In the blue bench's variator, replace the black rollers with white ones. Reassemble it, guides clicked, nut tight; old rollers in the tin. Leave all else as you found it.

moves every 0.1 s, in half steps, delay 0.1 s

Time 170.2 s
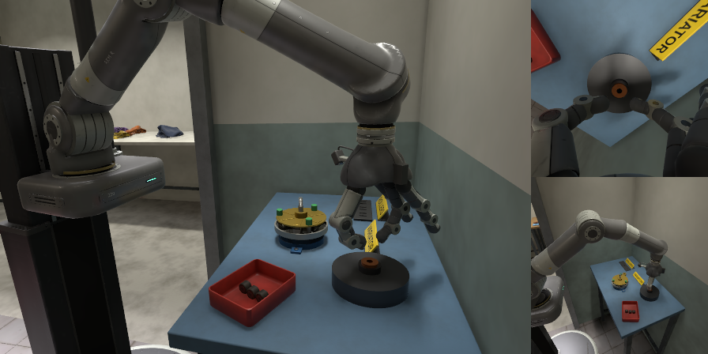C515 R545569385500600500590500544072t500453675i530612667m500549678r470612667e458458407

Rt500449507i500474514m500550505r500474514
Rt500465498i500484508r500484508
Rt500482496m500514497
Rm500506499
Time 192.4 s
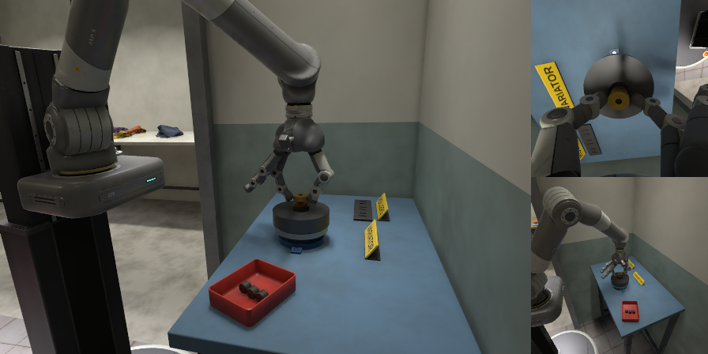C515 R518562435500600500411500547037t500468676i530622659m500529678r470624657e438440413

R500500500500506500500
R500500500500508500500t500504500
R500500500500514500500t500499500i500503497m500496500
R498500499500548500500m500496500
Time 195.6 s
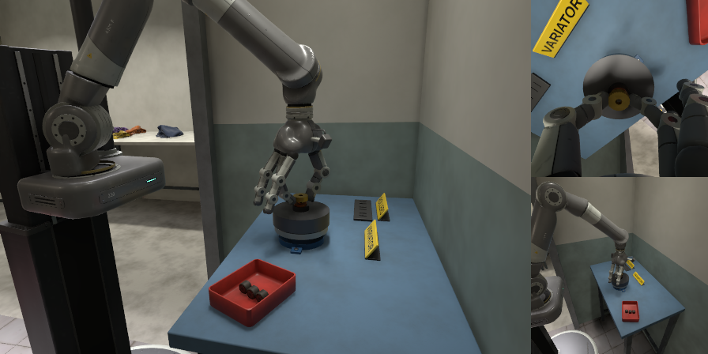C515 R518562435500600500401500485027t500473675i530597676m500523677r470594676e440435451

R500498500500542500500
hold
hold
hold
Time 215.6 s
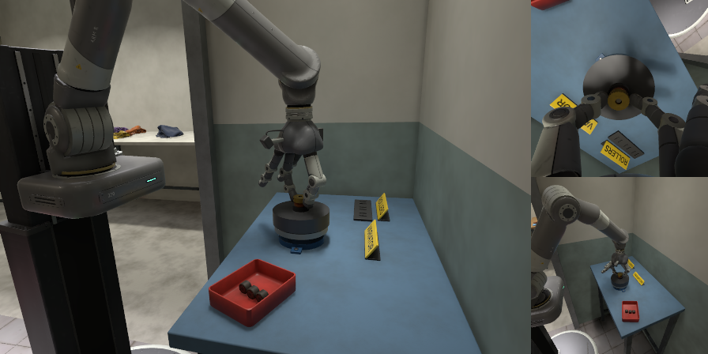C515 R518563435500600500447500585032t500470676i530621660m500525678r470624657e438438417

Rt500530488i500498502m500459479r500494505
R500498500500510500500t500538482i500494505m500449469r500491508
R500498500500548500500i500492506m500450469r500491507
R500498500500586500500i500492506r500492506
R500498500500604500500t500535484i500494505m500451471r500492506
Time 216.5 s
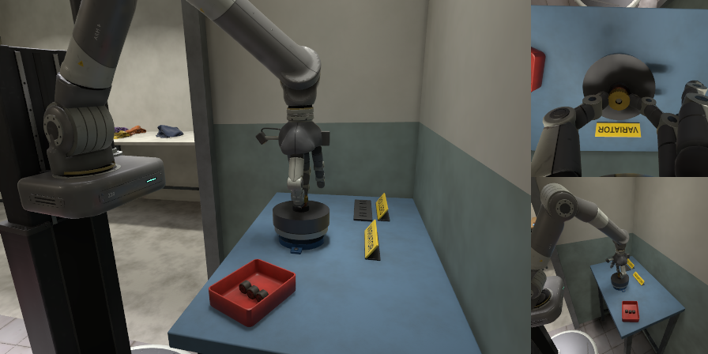C515 R519563435500600500557499582026t500473675i530603673m500522677r470607671e439436425

R499496502499606502500m500454474r500501499
R499498502500606500500t500532486r500502499
R499496502498606499500r500498501
R499496502498606499500r500497502
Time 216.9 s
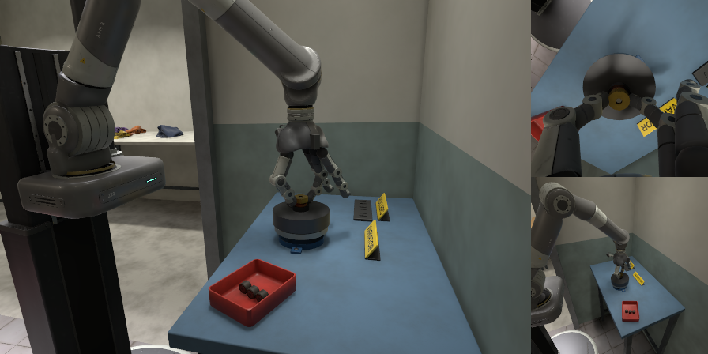C515 R519563434500600500599500515026t500473675i530602674m500522677r470607671e439436431

R499496502500606500500m500455474r500498501
R499496502500604500500r500499500
R499496502500606500500
R499496502500606500500m500455475r500498501
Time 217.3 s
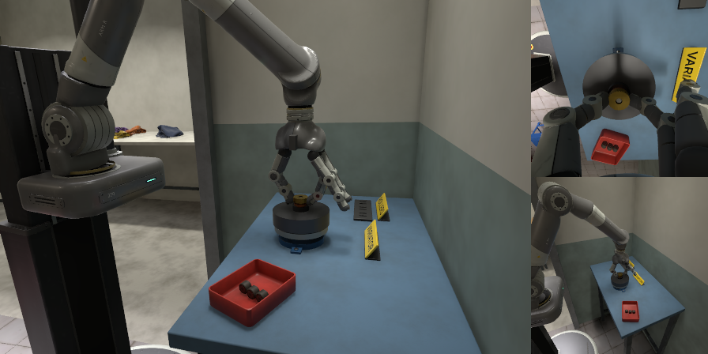C515 R518563434500600500585500448026t500473675i530602674m500522677r470603673e439435436

R500496500500606500500r500496502
R502496501500606500500
R502496501500606500500
R502496501500604500500t500531486r500497501
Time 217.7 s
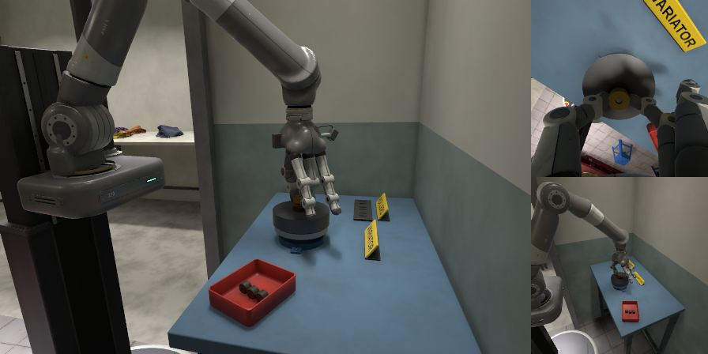C515 R518563434500600500510500401025t500473675i530602674m500522677r470600674e439435442

R500496500500594500500
R500496500500556500500t500530487m500456476r500497501
R500496500500520500500r500497501
hold
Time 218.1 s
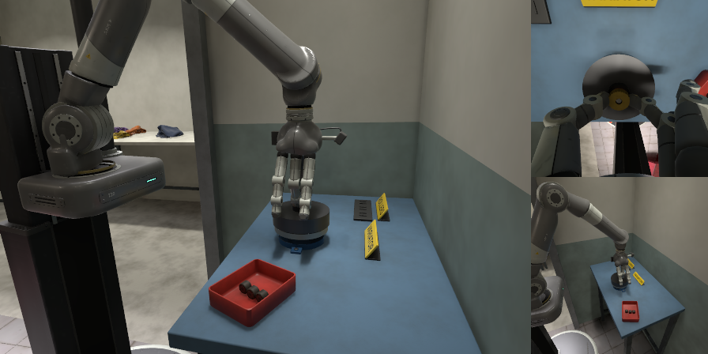C515 R518563435500600500466500406025t500474675i530602674m500522677r470596676e440435445

hold
Rt500529488m500457477
hold
hold
R501494498t500528488m500458477
hold
Rm500459478
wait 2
R500494500500528500500e496498499
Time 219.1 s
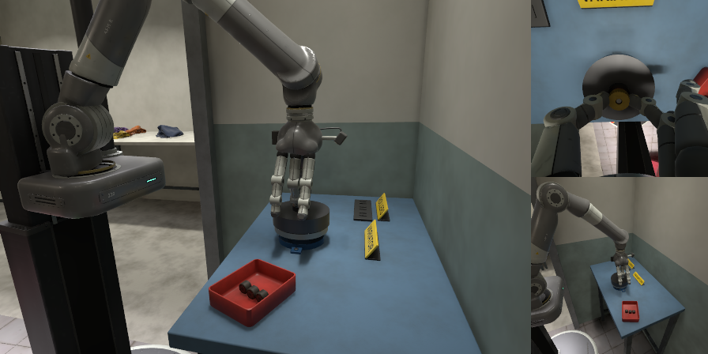C515 R518563435500600500466500406025t500474675i530602674m500522677r470595676e440435444

R498494499500570500500
R498494499500570500500
R498496499500534500500
R498496499500510500500
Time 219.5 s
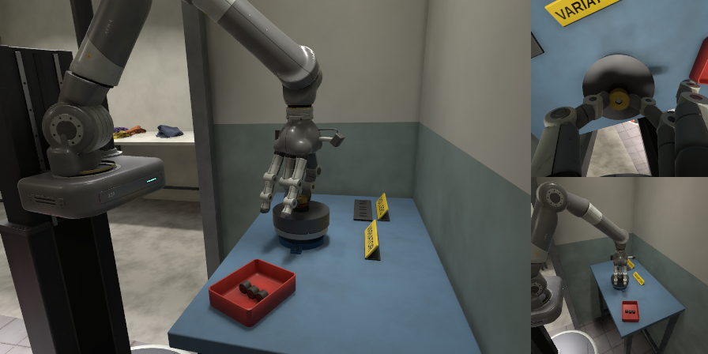C515 R518563435499600500433500426025t500474675i530602674m500522677r470595676e440435446

hold
hold
R498496499501528498500
R498496499501568498500
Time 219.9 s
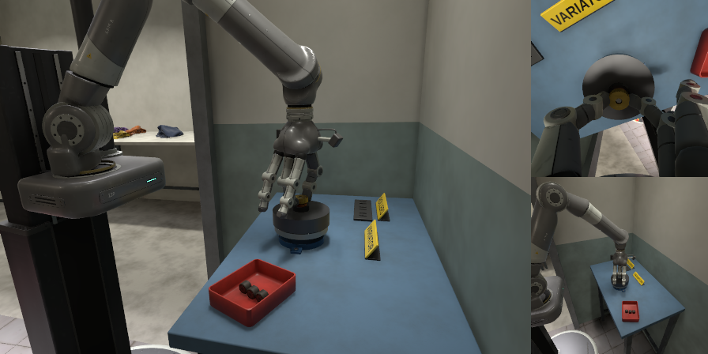C515 R518563435500600500430500428025t500474675i530602674m500522677r470595676e439435447

R498496499500568500500
R498496499500534500500
R498496499500510500500
hold
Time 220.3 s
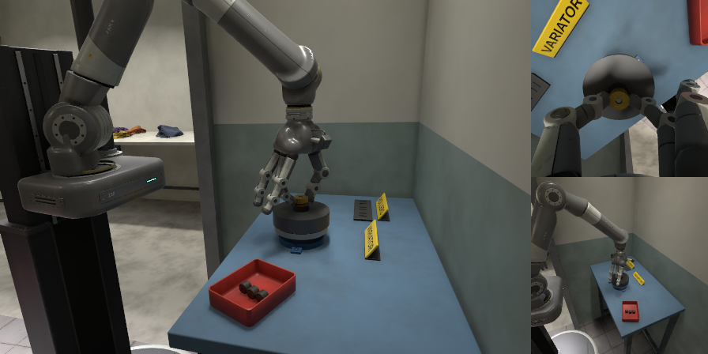C515 R518563435500600500410500456025t500474675i530602674m500522677r470595676e439435449

hold
R498496499500518500500
R498498499500544500500
R500498500500544500500
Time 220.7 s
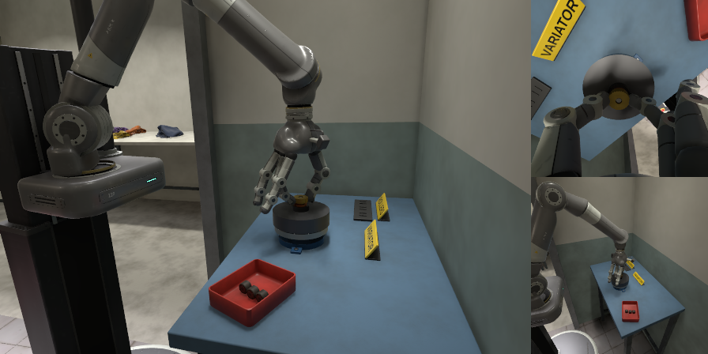C515 R518563435500600500405500469025t500474675i530602674m500522677r470595676e440435450

R499496497500524500500
hold
R498498499
Rt500527489i500506497m500460479
Rt500513495i500503498m500479492
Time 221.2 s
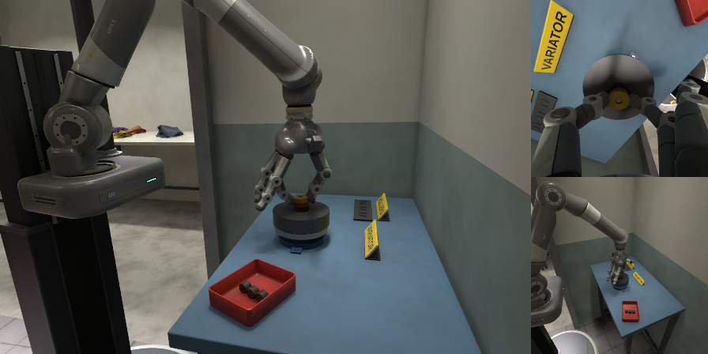C515 R518563435500600500403500477026t500473675i530602674m500522677r470595676e440435451

Rt500499500i500499500m500500501
Rt500499500i500496502m500501500
Rt500498500i500495503m500503500
Rt500498499i500497502m500503499
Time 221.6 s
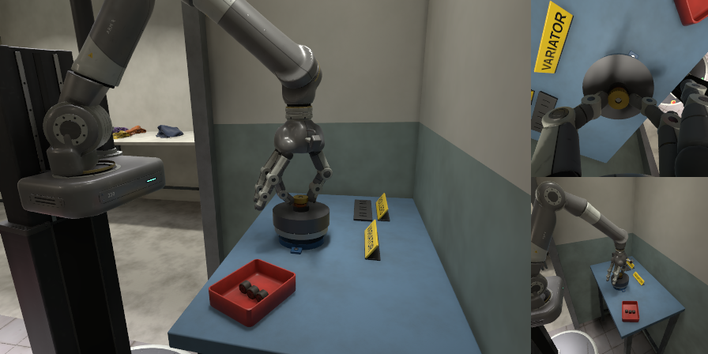C515 R518563435500600500402500479031t500470676i530601674m500525678r470595676e440435451

Rt500492500i500505497m500510500r500510495
Rt500484500i500515490m500515500r500519489
Rt500486500i500518488r500520488
Rt500493500r500519487
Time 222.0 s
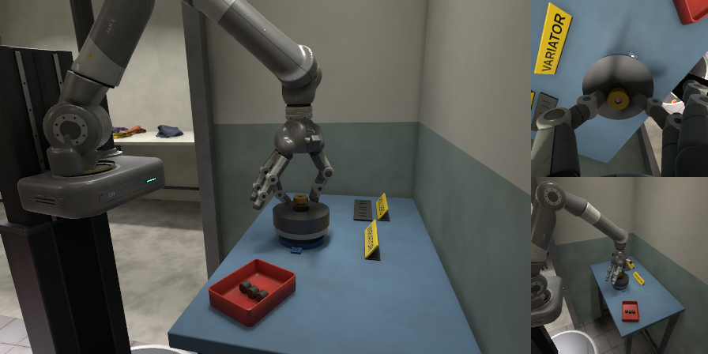C515 R518563435500600500402500479058t500457676i530615666m500539678r470613666e440435451

Ri500511491m500503500r500513490
R500492500i500507494
R500480500r500505496
R500468500i500505496
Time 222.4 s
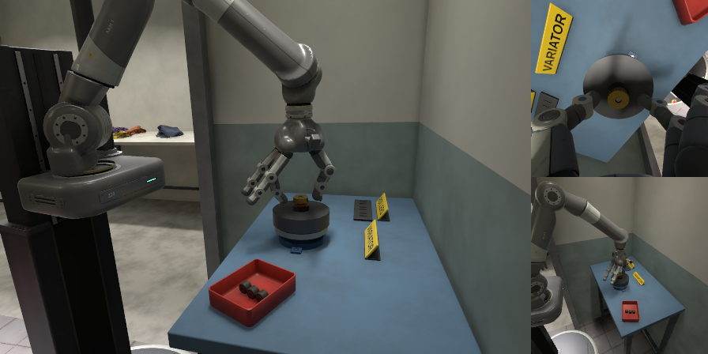C515 R518560435500600500402500479060t500457675i530620661m500540678r470623658e439435451

R498458499500498500500i500505496
R494440500500480500500i500503497
R485418499500458500500
R477412499500438500500i500502498
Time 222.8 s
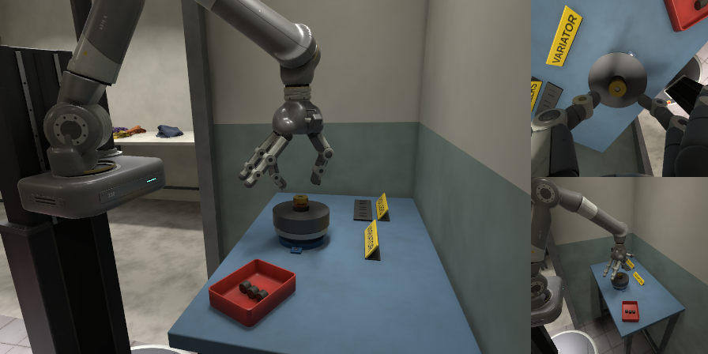C515 R516545435501600500409500458060t500457675i530622660m500540678r470625657e430431449

R472418501500422500500
R474438502499428502500
R481462500501450503500
R491482501501472503500
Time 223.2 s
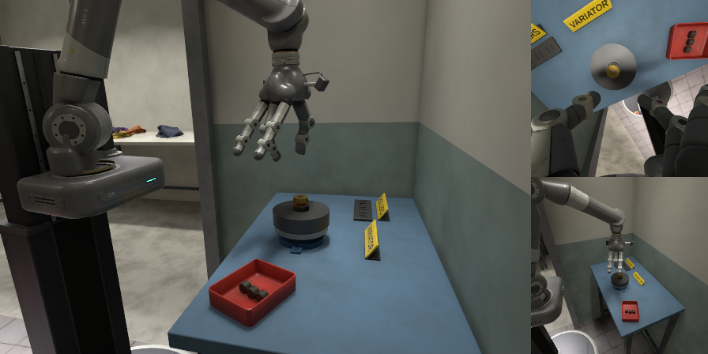C515 R511533435500600500436500423060t500457675i530623659m500540678r470625657e420426446

hold
R500500500500498500500
R500500500500500500500
hold
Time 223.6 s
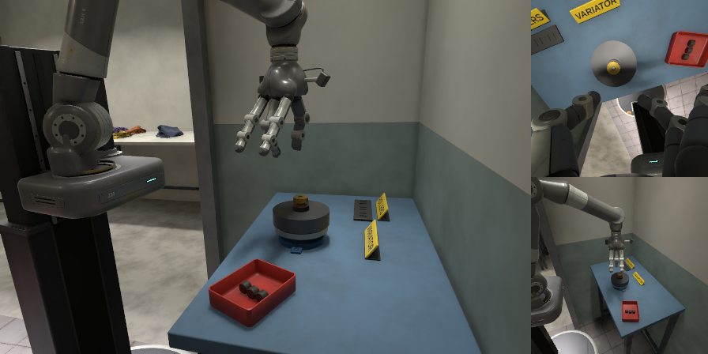C515 R511532435500600500440500420060t500457675i530623659m500540678r470625657e420426446

hold
R500502500
R500504500
hold
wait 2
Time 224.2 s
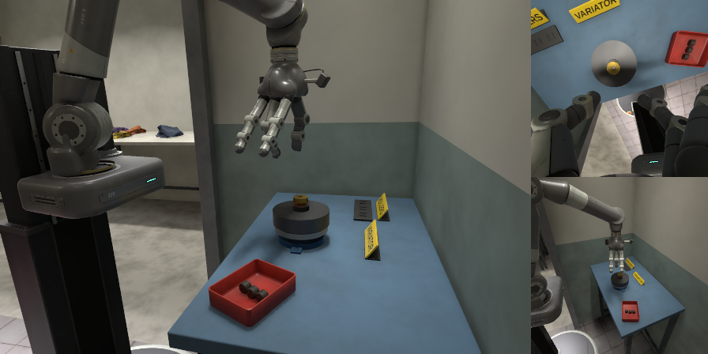C515 R511533435500600500440500420060t500457675i530623659m500540678r470625657e420426446

hold
hold
hold
hold
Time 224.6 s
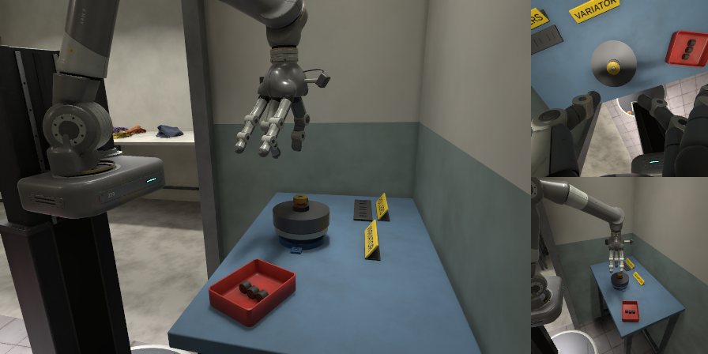C515 R511533435500600500440500420060t500457675i530623659m500540678r470625657e420426446

hold
hold
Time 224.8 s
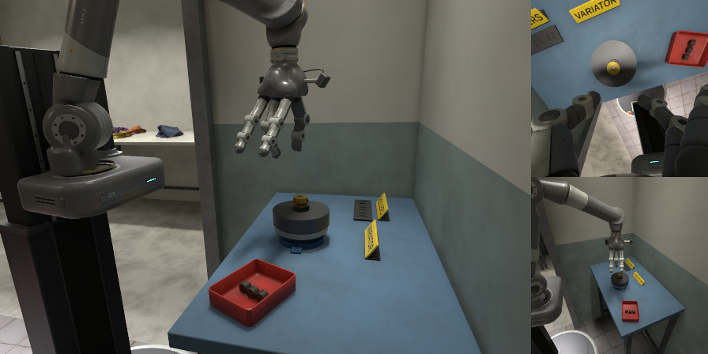C515 R511533435500600500440500420060t500457675i530623659m500540678r470625657e420426446

hold
hold
hold
hold
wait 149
done
